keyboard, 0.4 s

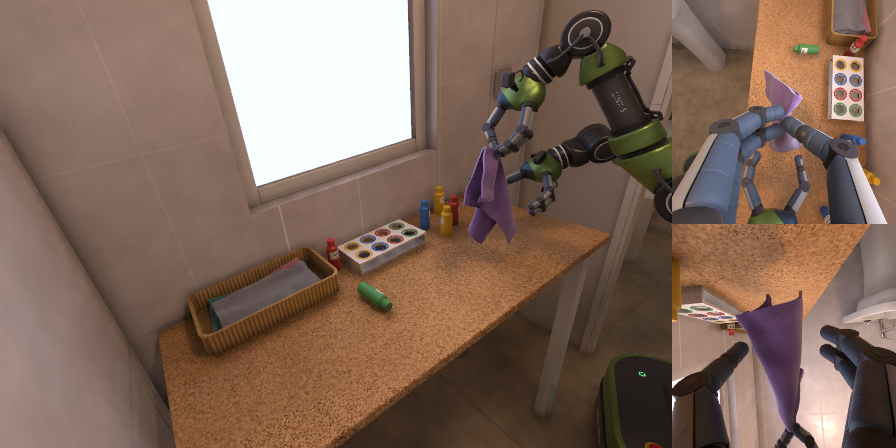R 390 368 728, -75 47 -47, 53 0 -85, 79, tips 0 -49 146, 12 47 147, -12 48 147. L 320 215 686, -45 85 -28, -53 0 85, 0, tips 0 6 142, 12 -8 145, -12 -8 145. Base. Camera 517, -6 45 89, 99 13 0

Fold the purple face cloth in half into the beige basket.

R> a8 w10 k2 q7 z12 thumb 0 -6 0 index 0 6 0 middle 0 5 0
